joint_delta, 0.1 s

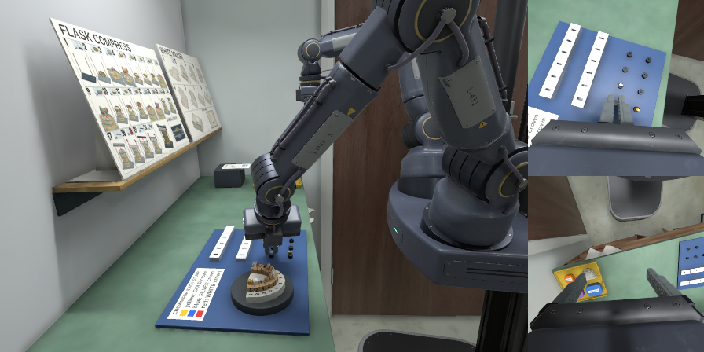R joints -9 10 5 97 -21 79 19, 411 -204 259, 0 0 -100, 0 100 0, 110. L joints 27 34 13 107 7 34 84, 465 218 32, 15 -48 -87, -95 -31 0, 7. Torso joints 475. Camera 325 804 368, 24 -93 -27, -97 -23 -5

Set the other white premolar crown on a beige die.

L499495500500501504502493
